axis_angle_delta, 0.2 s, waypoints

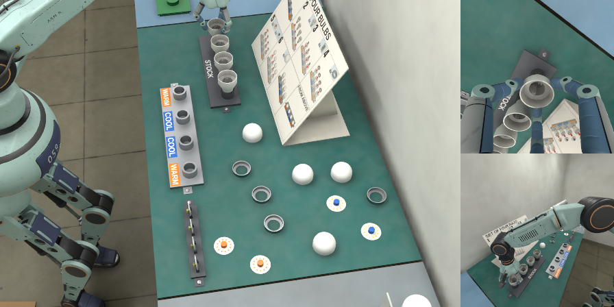R 427 509 81, -1 -1 -100, 95 30 -1, 50, tips 0 -34 146, 28 16 146, -28 16 146. Base. Camera 710 -908 1265, -11 61 -78, 99 15 -2

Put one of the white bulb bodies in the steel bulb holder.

position: 0.0 0.0 2.0; gripper: 3.5; thumb: 0.0 0.8 -0.2; index: -1.0 -0.5 -0.3; middle: 1.0 -0.5 -0.3
